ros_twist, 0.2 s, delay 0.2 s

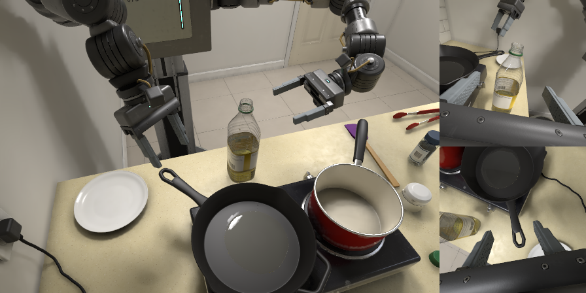R 651 -46 250, 34 25 -91, 60 -80 0, 70. L 568 261 242, 0 -97 -25, -100 0 0, 110. Camera 1036 -44 656, -66 18 -73, 27 96 -1

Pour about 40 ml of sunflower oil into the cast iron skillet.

finished: true
